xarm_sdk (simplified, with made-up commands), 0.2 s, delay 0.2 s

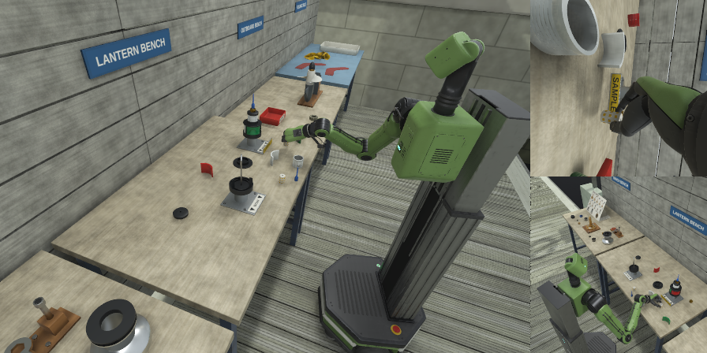R 524 -380 58, 29 -73 -62, 93 37 0, 9, tips 15 29 124, 16 63 126, 6 44 65, -10 42 57. Base. Camera 562 919 778, 4 -80 -59, -99 -8 5
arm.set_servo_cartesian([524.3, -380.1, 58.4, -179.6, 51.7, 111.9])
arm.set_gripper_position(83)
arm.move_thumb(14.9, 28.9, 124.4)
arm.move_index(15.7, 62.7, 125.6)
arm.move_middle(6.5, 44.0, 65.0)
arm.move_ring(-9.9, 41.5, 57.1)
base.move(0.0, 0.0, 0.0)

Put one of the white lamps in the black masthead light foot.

arm.set_servo_cartesian([560.4, -343.3, 110.4, -172.2, 49.6, 120.4])
arm.set_gripper_position(0)
arm.move_thumb(16.9, 40.9, 121.4)
arm.move_index(17.3, 51.0, 122.2)
arm.move_middle(6.4, 44.9, 63.5)
arm.move_ring(-9.9, 42.4, 56.3)
base.move(0.1, 0.0, 0.0)
